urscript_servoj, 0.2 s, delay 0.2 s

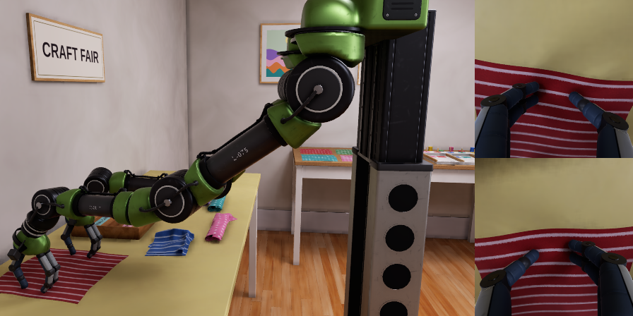R joints -8 37 59 -11 -57 -162, 748 -143 817, 0 0 -100, -99 12 0, 46, tips 0 -32 146, 12 31 147, -12 31 147. L joints -13 46 42 -7 -49 -168, 775 67 817, 0 0 -100, 100 -8 0, 46, tips 0 32 145, 12 -31 147, -12 -31 147. Torso joints 579. Base. Camera 194 970 1326, 6 -98 -18, -100 -6 1
servoj([-0.1441, 0.6462, 1.0290, -0.1989, -0.9978, -2.8273]) # right
rq_move(163) # right
set_thumb([0.000, -0.032, 0.146]) # right
set_index([0.012, 0.031, 0.147]) # right
set_middle([-0.012, 0.031, 0.147]) # right
servoj([-0.2344, 0.8098, 0.7331, -0.1306, -0.8521, -2.9382]) # left
rq_move(162) # left
set_thumb([0.000, 0.032, 0.145]) # left
set_index([0.012, -0.031, 0.147]) # left
set_middle([-0.012, -0.031, 0.147]) # left
set_torso([0.579])
set_base([0.000, 0.000, 0.0000])

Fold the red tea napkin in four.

servoj([-0.1435, 0.6515, 1.0109, -0.2006, -0.9860, -2.8248]) # right
rq_move(173) # right
set_thumb([0.000, -0.027, 0.146]) # right
set_index([0.012, 0.027, 0.147]) # right
set_middle([-0.012, 0.027, 0.147]) # right
servoj([-0.2332, 0.8184, 0.7059, -0.1234, -0.8352, -2.9486]) # left
rq_move(172) # left
set_thumb([0.000, 0.028, 0.145]) # left
set_index([0.012, -0.027, 0.147]) # left
set_middle([-0.012, -0.027, 0.147]) # left
set_base([0.000, 0.000, 0.0001])
